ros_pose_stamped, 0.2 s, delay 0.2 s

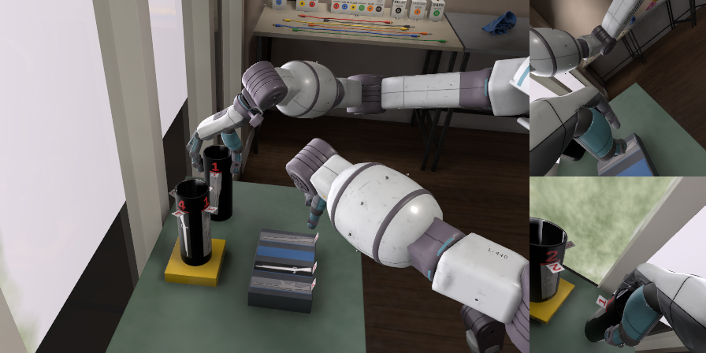R 868 -383 164, -2 0 -100, 91 -42 -2, 66, tips 21 14 153, 30 99 154, 5 102 155. L 678 -181 130, 3 -6 -100, 42 91 -4, 12, tips 21 -36 153, 23 -81 155, 9 -54 92. Camera 1044 612 846, -24 -78 -58, -96 27 4
right_pose: {position: {x: 0.8682, y: -0.3830, z: 0.1637}, orientation: {x: -0.844, y: -0.537, z: 0.006, w: 0.006}}
right_gripper: {position: 0.0659}
right_thumb: {thumb_x: 0.0209, thumb_y: 0.0140, thumb_z: 0.1535}
right_index: {index_x: 0.0301, index_y: 0.0987, index_z: 0.1544}
right_middle: {middle_x: 0.0049, middle_y: 0.1018, middle_z: 0.1547}
left_pose: {position: {x: 0.6785, y: -0.1806, z: 0.1303}, orientation: {x: 0.213, y: 0.976, z: -0.026, w: 0.023}}
left_gripper: {position: 0.0117}
left_thumb: {thumb_x: 0.0211, thumb_y: -0.0355, thumb_z: 0.1533}
left_index: {index_x: 0.0231, index_y: -0.0811, index_z: 0.1547}
left_middle: {middle_x: 0.0088, middle_y: -0.0542, middle_z: 0.0924}

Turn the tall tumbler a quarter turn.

right_pose: {position: {x: 0.8685, y: -0.3834, z: 0.1637}, orientation: {x: -0.844, y: -0.537, z: 0.006, w: 0.004}}
right_gripper: {position: 0.0513}
right_thumb: {thumb_x: 0.0220, thumb_y: 0.0338, thumb_z: 0.1515}
right_index: {index_x: 0.0299, index_y: 0.0874, index_z: 0.1526}
right_middle: {middle_x: 0.0055, middle_y: 0.0926, middle_z: 0.1536}
left_pose: {position: {x: 0.6895, y: -0.1093, z: 0.1180}, orientation: {x: 0.489, y: 0.870, z: 0.021, w: 0.052}}
left_gripper: {position: 0.0121}
left_thumb: {thumb_x: 0.0212, thumb_y: -0.0360, thumb_z: 0.1535}
left_index: {index_x: 0.0231, index_y: -0.0812, index_z: 0.1545}
left_middle: {middle_x: 0.0088, middle_y: -0.0545, middle_z: 0.0921}
